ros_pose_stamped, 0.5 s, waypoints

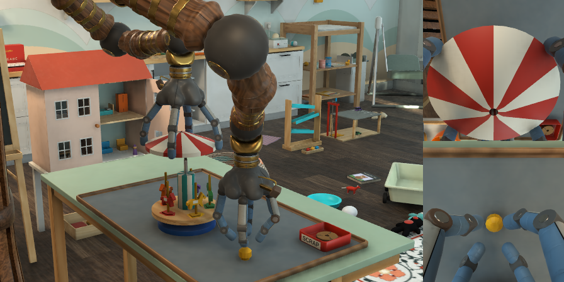R 507 -268 72, 0 0 -100, -82 57 0, 46, tips 0 -33 179, 33 0 178, 0 33 178, -32 0 178. L 452 10 247, -1 1 -100, 57 82 0, 188, tips 0 104 180, 104 0 179, 0 -104 179, -104 0 179. Camera -140 -1477 679, 40 88 -26, 91 -42 -1
right_pose: {position: {x: 0.5073, y: -0.2681, z: 0.0723}, orientation: {x: -0.462, y: 0.887, z: 0.000, w: 0.001}}
right_gripper: {position: 0.0457}
right_thumb: {thumb_x: 0.0000, thumb_y: -0.0328, thumb_z: 0.1786}
right_index: {index_x: 0.0332, index_y: 0.0000, index_z: 0.1784}
right_middle: {middle_x: -0.0003, middle_y: 0.0325, middle_z: 0.1783}
right_ring: {ring_x: -0.0325, ring_y: 0.0003, ring_z: 0.1783}
left_pose: {position: {x: 0.4524, y: 0.0105, z: 0.2467}, orientation: {x: -0.301, y: -0.954, z: -0.004, w: 0.007}}
left_gripper: {position: 0.1884}
left_thumb: {thumb_x: 0.0000, thumb_y: 0.1042, thumb_z: 0.1797}
left_index: {index_x: 0.1038, index_y: -0.0003, index_z: 0.1792}
left_middle: {middle_x: -0.0001, middle_y: -0.1037, middle_z: 0.1790}
left_ring: {ring_x: -0.1037, ring_y: 0.0004, ring_z: 0.1789}

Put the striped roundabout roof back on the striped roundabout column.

right_pose: {position: {x: 0.5069, y: -0.2677, z: 0.0727}, orientation: {x: -0.461, y: 0.887, z: -0.001, w: 0.001}}
right_gripper: {position: 0.0462}
right_thumb: {thumb_x: 0.0000, thumb_y: -0.0330, thumb_z: 0.1787}
right_index: {index_x: 0.0336, index_y: 0.0000, index_z: 0.1786}
right_middle: {middle_x: -0.0003, middle_y: 0.0329, middle_z: 0.1783}
right_ring: {ring_x: -0.0328, ring_y: 0.0003, ring_z: 0.1784}
left_pose: {position: {x: 0.4595, y: -0.0091, z: 0.2480}, orientation: {x: -0.301, y: -0.954, z: -0.001, w: 0.001}}
left_gripper: {position: 0.1736}
left_thumb: {thumb_x: 0.0000, thumb_y: 0.0889, thumb_z: 0.1829}
left_index: {index_x: 0.0750, index_y: -0.0016, index_z: 0.1841}
left_middle: {middle_x: 0.0001, middle_y: -0.0773, middle_z: 0.1840}
left_ring: {ring_x: -0.0758, ring_y: 0.0004, ring_z: 0.1836}
